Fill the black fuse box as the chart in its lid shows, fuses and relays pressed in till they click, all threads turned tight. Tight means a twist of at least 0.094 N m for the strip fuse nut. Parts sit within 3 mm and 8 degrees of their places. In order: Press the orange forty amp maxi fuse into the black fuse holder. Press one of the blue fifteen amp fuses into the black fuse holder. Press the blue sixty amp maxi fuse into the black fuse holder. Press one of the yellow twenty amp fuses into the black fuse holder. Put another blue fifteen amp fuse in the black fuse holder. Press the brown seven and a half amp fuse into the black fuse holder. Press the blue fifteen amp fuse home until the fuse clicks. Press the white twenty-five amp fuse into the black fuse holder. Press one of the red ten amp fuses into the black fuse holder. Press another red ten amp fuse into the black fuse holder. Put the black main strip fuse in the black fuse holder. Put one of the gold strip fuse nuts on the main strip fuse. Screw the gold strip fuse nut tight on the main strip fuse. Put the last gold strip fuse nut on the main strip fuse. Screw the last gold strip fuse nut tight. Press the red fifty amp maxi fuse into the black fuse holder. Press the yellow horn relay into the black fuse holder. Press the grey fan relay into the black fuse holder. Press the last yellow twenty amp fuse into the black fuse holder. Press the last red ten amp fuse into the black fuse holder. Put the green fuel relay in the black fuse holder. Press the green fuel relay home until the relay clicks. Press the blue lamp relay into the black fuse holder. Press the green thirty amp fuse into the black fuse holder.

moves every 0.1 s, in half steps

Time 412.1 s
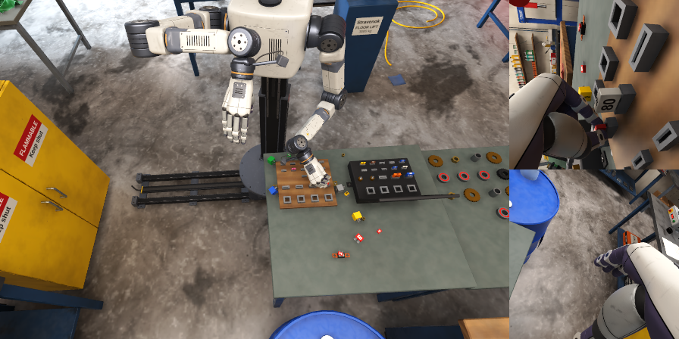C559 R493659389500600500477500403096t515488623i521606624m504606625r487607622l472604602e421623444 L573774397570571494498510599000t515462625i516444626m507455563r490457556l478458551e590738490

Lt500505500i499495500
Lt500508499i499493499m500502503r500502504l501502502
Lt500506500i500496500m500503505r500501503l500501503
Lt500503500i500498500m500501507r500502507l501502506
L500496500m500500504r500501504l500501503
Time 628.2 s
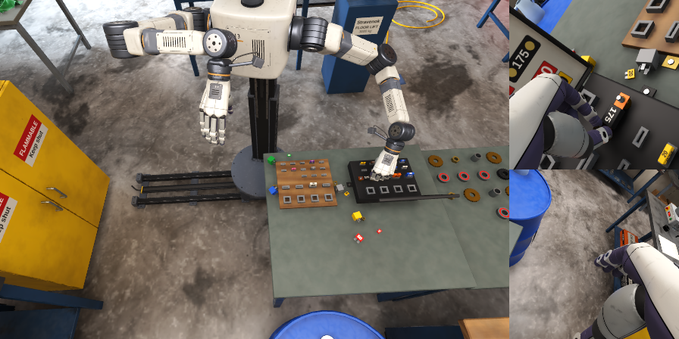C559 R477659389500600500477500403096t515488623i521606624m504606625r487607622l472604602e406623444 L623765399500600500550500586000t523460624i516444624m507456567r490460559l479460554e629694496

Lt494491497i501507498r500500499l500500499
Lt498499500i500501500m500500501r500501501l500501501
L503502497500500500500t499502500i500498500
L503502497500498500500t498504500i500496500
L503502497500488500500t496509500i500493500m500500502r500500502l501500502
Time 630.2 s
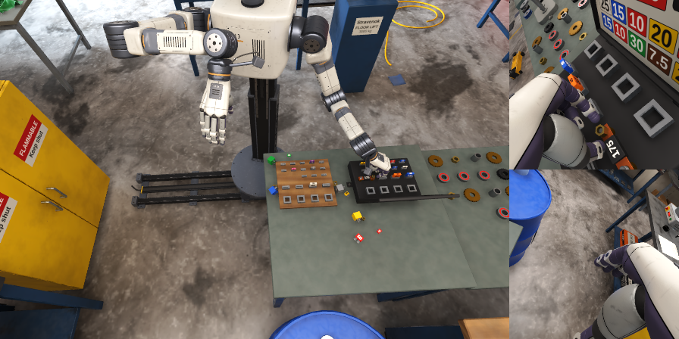C559 R478659389500600500477500403096t515488623i521606624m504606625r487607622l472604602e406623444 L623764400500600500400500509010t507471624i515435625m507456574r490460566l479461559e587734483

Lt512499500
L498502493t513499500
Lt514499500
Lt516499500
L499506492502506501500t517498500
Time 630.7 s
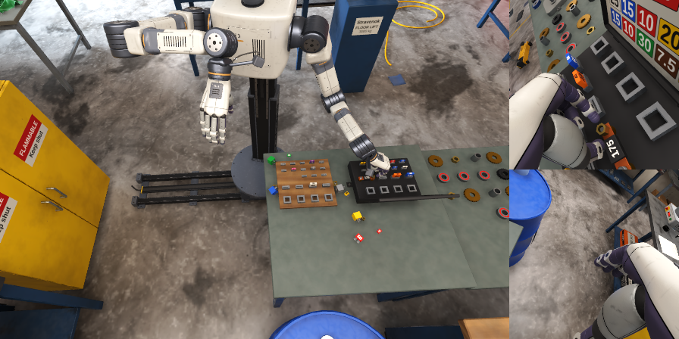C559 R478658389500600500477500403096t515488623i521606624m504606625r487607622l472604602e406623444 L623764400500600500400500504010t508471623i515435625m507456574r490460566l479461559e587734482

L498508490502508501500t512495501i500504500
L498508490500508500500t507496501
Lt506495501i500504500
L501506490500504500500t506494500i500504500
L501506493502508501500t507493500i500499500
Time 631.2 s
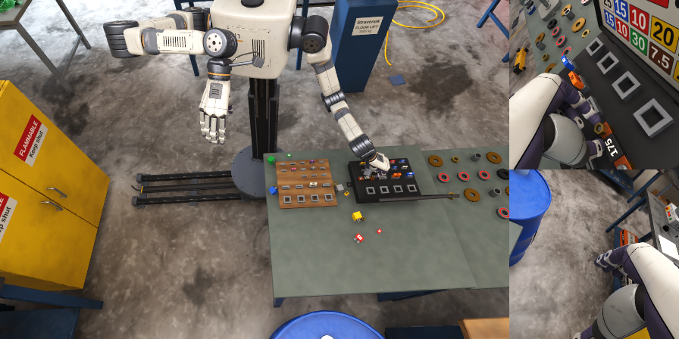C559 R477659389500600500477500403096t515488623i521606624m504606625r487607622l472604602e406623444 L623765400500600500400500509007t507469624i515439626m507456574r490460566l479461559e587734483

L499504494502532501500t508492500i500499500
L501506496500560500500t508491500
L503506497500586500500t508491500e567462576
L504506498500602500500t506490499
L503508500502608501500t505493499i500502500
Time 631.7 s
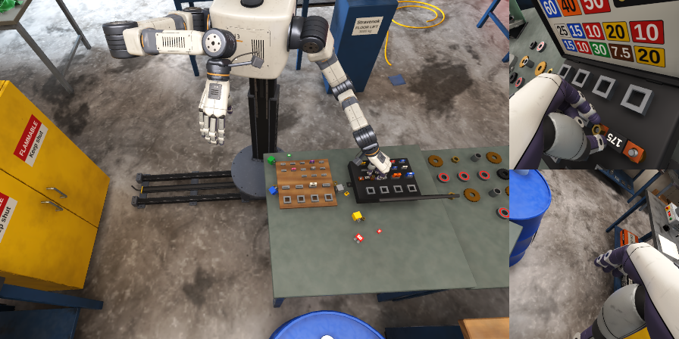C559 R477659389500600500477500403096t515488623i521606624m504606625r487607622l472604602e406623444 L622764399501600501422500563004t513466626i515438626m506456574r490460566l479461559e600726497

L503508500500608503500t503490497i501507498m500500499r500500499l500500499
L504508498499606502500t502485494i502512496m500500497r500500497l500500498
L504508498499602502500t502479492i503516494l501500497
L504506498500592500500m500500497r500500497
L507504498500582500500t500482494i502512496m500500497r500500497l501499497
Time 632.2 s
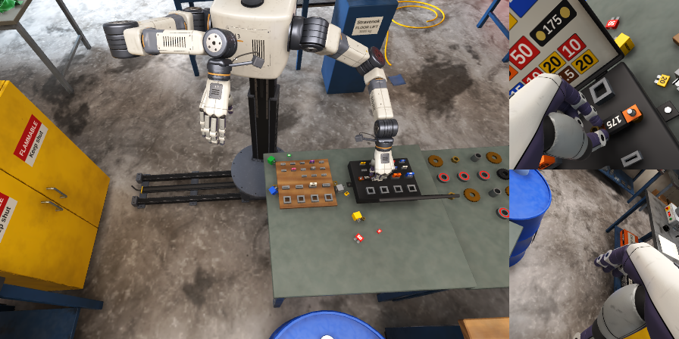C559 R477659389500600500477500403096t515488623i521606624m504606625r487607622l472604602e406623444 L622765400501600501503499600000t518461624i517443624m507456571r490460563l479461557e624700503

L508502496499576502500m500500497
L507502495499568502500t496483494m500500497r500500497l500500498
L505502497500556500500t494484493m500500497r500500497l500500498
L504504495500534500500
L503504497499514502500t493489496i501509497
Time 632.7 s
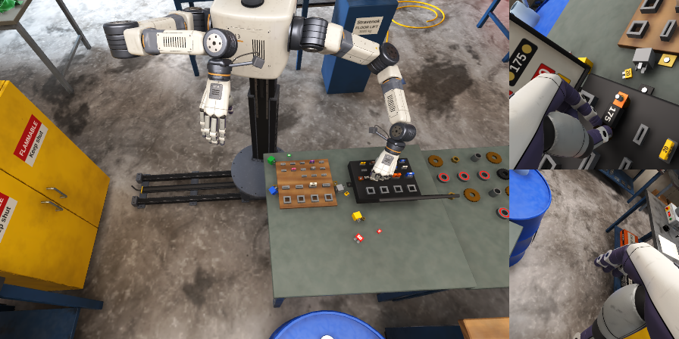C559 R478659389500600500477500403096t515488623i521606624m504606625r487607622l472604602e406623444 L623765399501600501553499585000t523460624i516443624m507456567r491460559l479460553e630692495

Lt497497499i501502499m500500501r500500501l500500501
Lt499501500i500499500
L503502497501500498500t499503500i500496500
L501502498501492498500t498506500i500494500m500500501r500500501
L501502498500472500500t493510500i499490501m500501503r500500503l501501502
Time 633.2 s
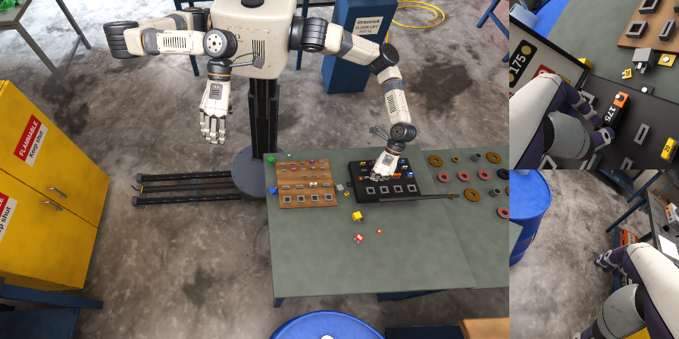C559 R477659389500600500477500403096t515488623i521606624m504606625r487607622l472604602e406623444 L623765399501600500552499585000t524464624i516442624m507456568r491460560l479460554e630692495

L501500498500452500500t491510500i499489502m500501504r499499503l500501504e495502527
L500498500500436500500t490508499r499499503e474538541
L499498502500426500500t495502500i499501500m500500502r499500503l500500503e446580546
L500496500500416500500t499498500i499504500m499500502r500500502e429596535
L501496498500408500500i500504500r500500502
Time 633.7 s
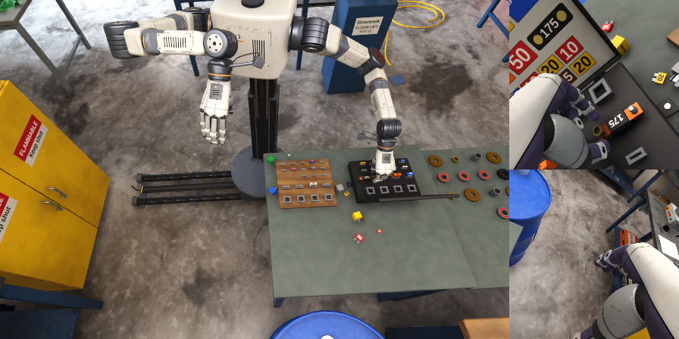C559 R478659389500600500477500403096t515488623i521606624m504606625r487607622l472604602e406623444 L623765399500600501495499600013t514473624i515434625m507457572r490460565l479461559e620706505

L501498498500408497500m500500502l500500501
L501500498500408497500
L500500497501406498500
L498502499503406500500
L500502500501408498500
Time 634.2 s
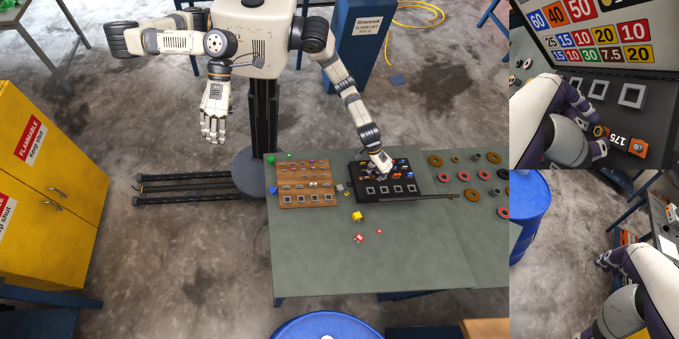C559 R478659389500600500477500403096t515488623i521606624m504606625r487607622l472604602e406623444 L623764399499600500421499562010t514471624i515436626m507457574r490459566l478461560e598728497

L500502500501410498500
L498500499501424498500e448526428
L498500496503442500500t505498500
L499502494502466501500t508498501
Lt510498501
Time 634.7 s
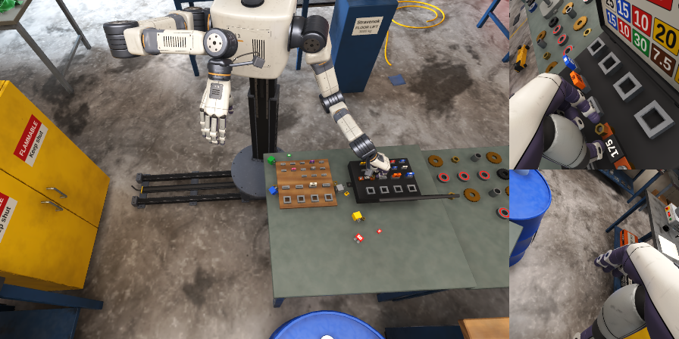C559 R478659389500600500477500403096t515488623i521606624m504606625r487607622l472604602e406623444 L623764400500600500400500507010t507471624i515436626m507457574r490459566l478461560e585735482

Lt513498501
L499502494t514498501
Lt516499500
L501502493500510500500t517499500
L501502490500522500500
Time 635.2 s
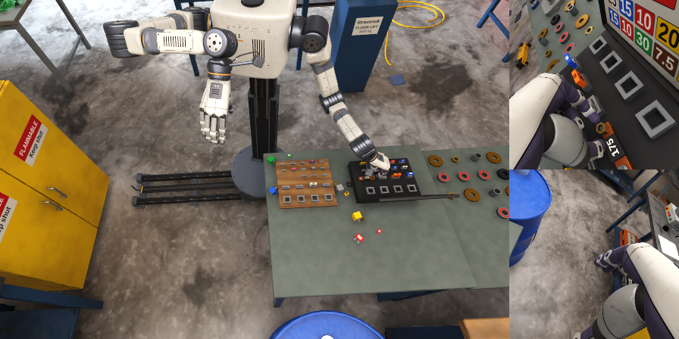C559 R478659389500600500477500403096t515488623i521606624m504606625r487607622l472604602e406623444 L623764400500600501400500507009t509471624i515436626m507457574r490459566l478461560e585734482

L501504490500538500500t518498500
L501504490499552502500
L499504492499560502500t518497499
L499504492499562502500e552470553
L499504492497564500500t514496499
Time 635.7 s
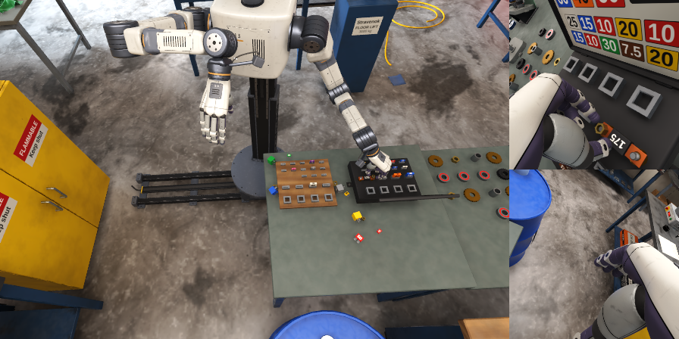C559 R478658389500600500477500403096t515488623i521606624m504606625r487607622l472604602e406623444 L623764400500600501413499550011t517473625i515436626m507457574r490459566l478461560e595730494

L498504493497564500500t512495499
L498504496500564500500t509494498
L498504496500562500500t506494498
L500506497500548500500
L501508498499532502500t497499500i500504500
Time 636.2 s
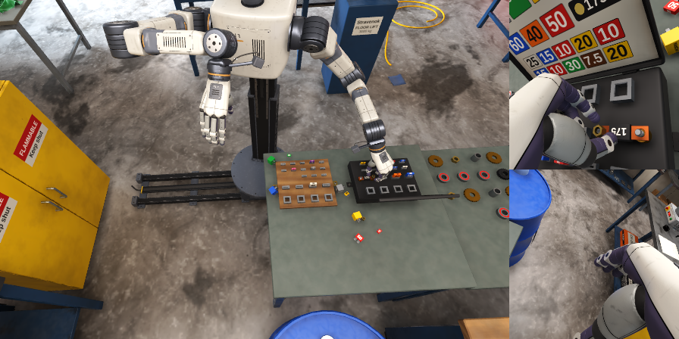C559 R477659389500600500477500403096t515488623i521606624m504606625r487607622l472604602e406623444 L623765399500600501452500587009t526470624i515436626m507457574r490459566l478461560e608719503

L501508498499516502500t491501501i500506500
L503506500500506500500t490502501
Lt492502501i501506500
L502506501i501506500
Lt498501500i501506500
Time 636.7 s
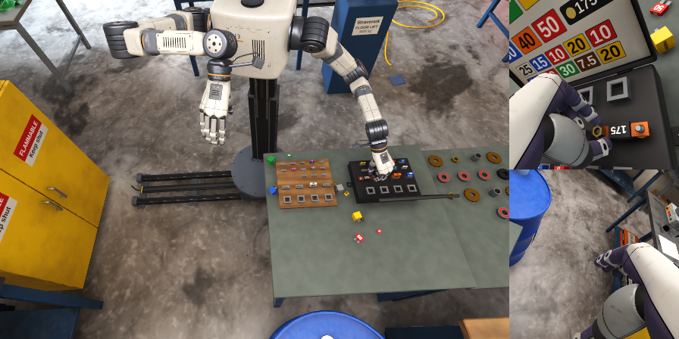C559 R478659389500600500477500403096t515488623i521606624m504606625r487607622l472604602e406623444 L623765399500600500458500591007t516472625i516443626m507457574r490459566l478461560e610717504

Lt500492498i501506497
Lt501482495i503516493m500500497r500500498l501499498
Lt502473490i505525487r500500497
Lt503472488i506530484m500500497l501500497
Lm500500497r500500497l501500497
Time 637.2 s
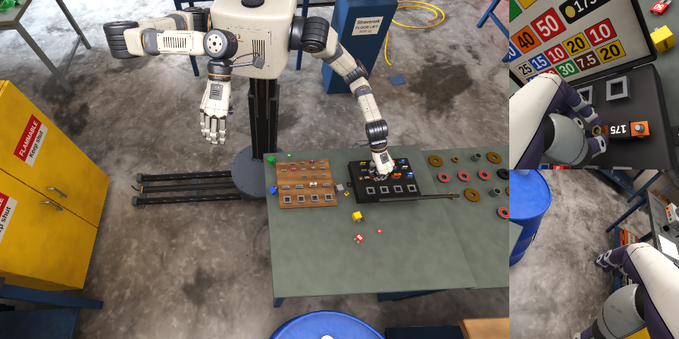C559 R478659389500600500477500403096t515488623i521606624m504606625r487607622l472604602e406623444 L623766399500600500458500591001t515466623i516444625m507457571r490459563l479460557e610717504

L500500500500510500500i506530484m500500497r500500497
L500500500500524500500m500500497l500500498
L500498500500538500500m500500497r500500497l500500498
L500500500500548500500
L500500500500548500500m500500497r500499497l500499498
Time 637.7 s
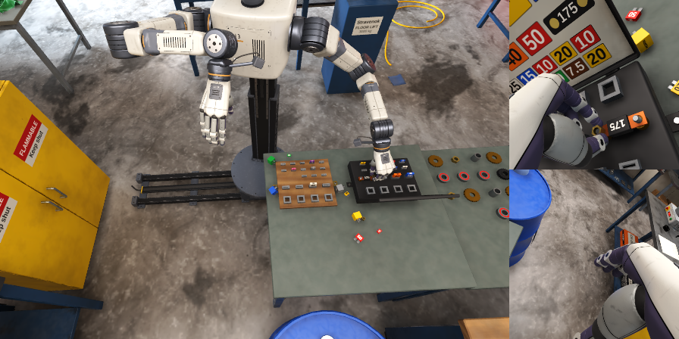C559 R478659389500600500477500403096t515488623i521606624m504606625r487607622l472604602e406623444 L623766399500600500483500598001t515466623i516445625m507457567r490460559l479460554e617709505

L500500500500540500500
L500500500500526500500t504473488m500500497r500499498l500499498
Lt504476491i505525488
Lt502490497i502511496m500499500l501500500
Lt500501500i500499500m500500502r500500501l500500501
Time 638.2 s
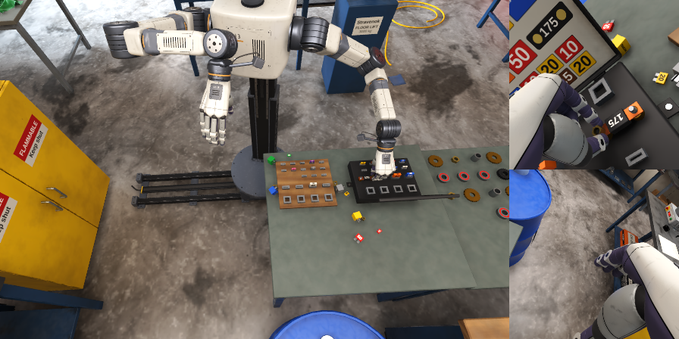C559 R478659389500600500477500403096t515488623i521606624m504606625r487607622l472604602e406623444 L623766399500600500503500600001t515467624i516444625m507456564r490459557l478459552e623702504

L502498501t500503500i500497500
L502496501t500504500i500496500
L500496500t500505500i499493499m500500502r500500502l501501502
Lt500502500m500499504r500500504l501502503
Li499496500m500500504r500501503l501502503
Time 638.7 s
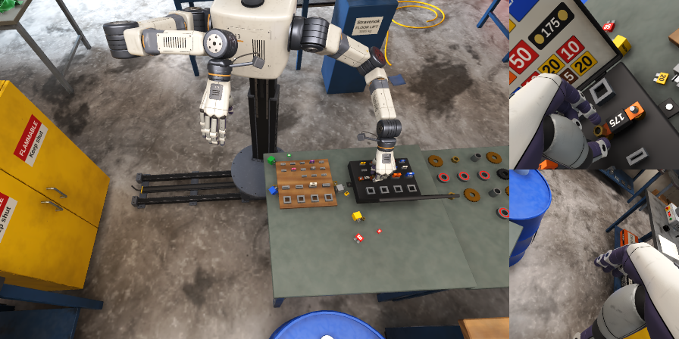C559 R478659389500600500477500403096t515488623i521606624m504606625r487607622l472604602e406623444 L623765399500600500502500600010t515472624i516437625m507456568r490459560l479460554e623702504

Lt500499501m499499504l501502503
Lm499500502r500500502l500500502
L502502501502506501500m500500502r500500502l500500502
L500502503502512501500t500496500i500503500m500501503r500500504l500499503
L500502503500510500500t500494500i500505500
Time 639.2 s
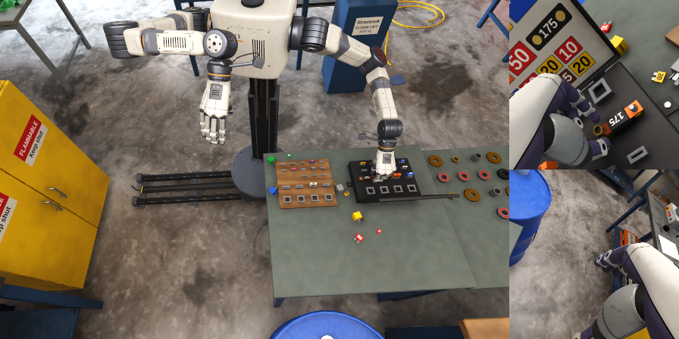C559 R478659389500600500477500403096t515488623i521606624m504606625r487607622l472604602e406623444 L623765399500600501507499600009t515470625i515436625m506456572r490460564l479462558e624701503

Lt500494500m500500502
Lt500495500i500505500
Lt500499500i501505500
Lt500496499i500503499
Lt501484495i502514495m500500498r500500499l500500498
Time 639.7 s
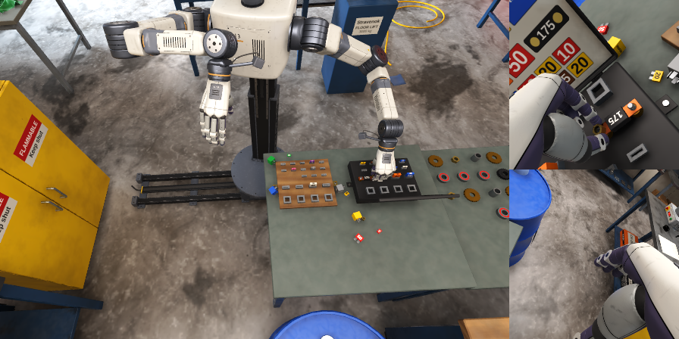C559 R478659389500600500477500403096t515488623i521606624m504606625r487607622l472604602e406623444 L623765399500600500508500600002t515466625i516441626m506456574r490460566l479461560e624700503

Lt503473489i504524489m500500497r500500497
Lt504468485i506528485m500500497l501500497
L500500500500510500500m500500497r500500497
L500500500500524500500i504529485m500500497r500500497l501499497
L501500498500538500500t507469486m500500497
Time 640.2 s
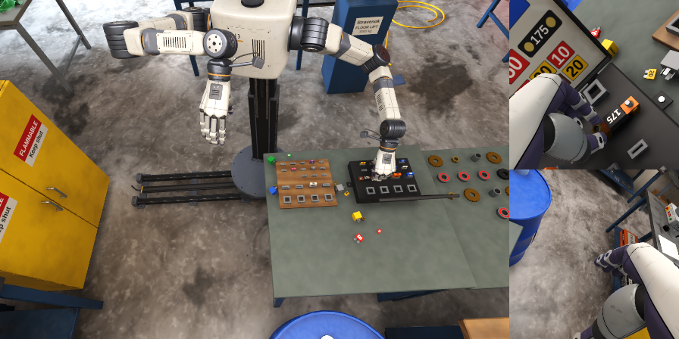C559 R477659389500600500477500403096t515488623i521606624m504606625r487607622l472604602e406623444 L623765400500600501520499598000t513463624i516442625m507456569r491460561l479460555e626698502

L501500498500548500500m500500497r500500497l500500498
L501500498500548500500i506528486m500500497r499500497l500500498
L500500500500540500500
L500498500500526500500t505469485m500500497r500499498l500499498
Lt504473488i505525489
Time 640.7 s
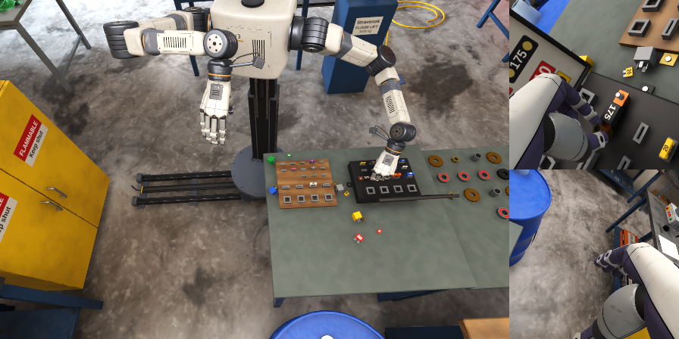C559 R478659389500600500477500403096t515488623i521606624m504606625r487607622l472604602e406623444 L623765400500600501551499586000t515464624i516442625m507456565r490459558l479460552e628695496

Lt501488496i502511496m500500499l501500500
Lt500501500i500499500m500500502r500501501l500501501
Lt500503500i500498500
L500496500t500505500i500496500
Lt500507500i500494500m500500502r500500502l500500502
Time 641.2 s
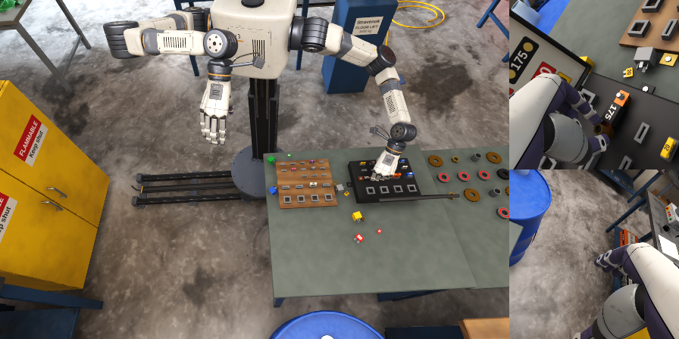C559 R478659389500600500477500403096t515488623i521606624m504606625r487607622l472604602e406623444 L623765399500600500551500586005t515468625i516439625m507456567r490460558l478460553e628695496

Lt500505500i499493500m500499503r500500502l501501503
Lt500502500i499496500m500499504r499499504l501500505
L500500500i499500500r500500504
Li500502500r500500504l500500503
L500500500500492500500m499500502
